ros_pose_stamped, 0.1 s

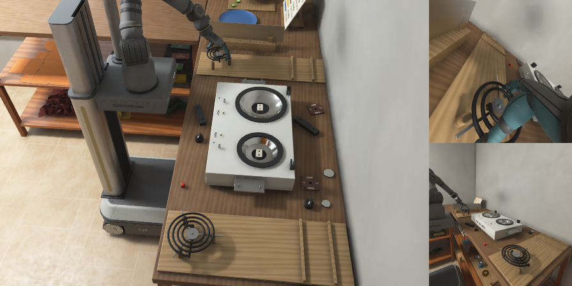R 359 259 64, 2 4 -100, 89 -45 0, 81, tips 14 -18 99, 18 95 101, 3 83 104. Base. Camera 481 -1247 1140, -6 67 -74, 100 9 0
pose: {position: {x: 0.3592, y: 0.2588, z: 0.0639}, orientation: {x: -0.852, y: -0.524, z: -0.018, w: 0.010}}
gripper: {position: 0.0806}
thumb: {thumb_x: 0.0138, thumb_y: -0.0182, thumb_z: 0.0988}
index: {index_x: 0.0180, index_y: 0.0945, index_z: 0.1015}
middle: {middle_x: 0.0034, middle_y: 0.0830, middle_z: 0.1043}
base: {forward: 0.0000, left: 0.0000, turn_left: 0.000}

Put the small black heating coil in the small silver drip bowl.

pose: {position: {x: 0.3596, y: 0.2599, z: 0.0885}, orientation: {x: -0.852, y: -0.524, z: -0.018, w: 0.011}}
gripper: {position: 0.0798}
thumb: {thumb_x: 0.0129, thumb_y: -0.0127, thumb_z: 0.1005}
index: {index_x: 0.0171, index_y: 0.0866, index_z: 0.1044}
middle: {middle_x: 0.0042, middle_y: 0.0793, middle_z: 0.1047}
base: {forward: 0.0000, left: 0.0001, turn_left: 0.000}
